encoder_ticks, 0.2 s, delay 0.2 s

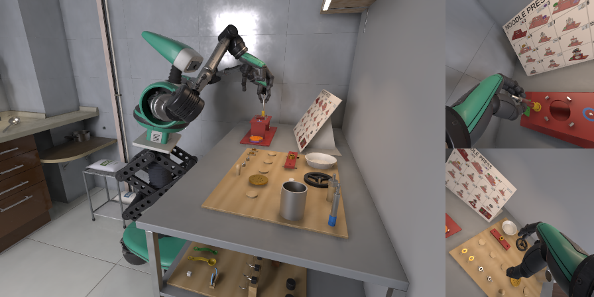R joints 117 62 -55 114 -97 105 -133, 471 -238 329, 5 0 -100, 100 0 5, 79, tips 15 0 124, 24 93 126, 7 94 125, -10 40 66, -21 39 60. L joints 130 59 -96 112 72 -88 70, 556 234 199, 2 2 -100, -95 -31 -3, 7, tips 16 -36 124, 24 -59 125, 6 -57 124, -10 -43 56, -22 -42 51. Torso joints 161. Base. Camera 387 -1265 447, -5 94 -35, 100 5 0
3377,2750,1427,3342,945,3244,537,79,15,0,124,24,93,126,7,94,125,-10,40,66,-21,39,60,3523,2715,957,3321,2867,1050,2839,7,16,-36,124,24,-59,125,6,-57,124,-10,-43,56,-22,-42,51,161,0,0,2048

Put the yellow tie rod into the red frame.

3379,2750,1428,3342,946,3246,536,79,15,0,124,24,94,125,7,94,125,-10,40,66,-21,39,60,3453,2814,1024,3232,3171,1279,2105,0,17,-50,119,22,-50,122,6,-51,122,-10,-44,56,-21,-42,51,160,0,0,2048
